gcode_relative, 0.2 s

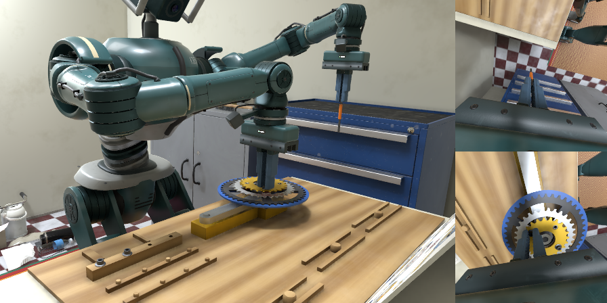R 440 -30 82, 0 0 -100, -100 3 0, 9. L 408 346 233, 0 0 -100, -100 -3 0, 4. Base. Camera 875 -647 321, -64 73 -23, 75 67 4

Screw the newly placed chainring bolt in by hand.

T1 G91 G1 X0.0 Y0.0 Z0.0 A0.0 B0.0 C-0.3 S18.7
T2 G91 G1 X0.0 Y0.0 Z0.0 A0.0 B0.0 C0.0 S0.3
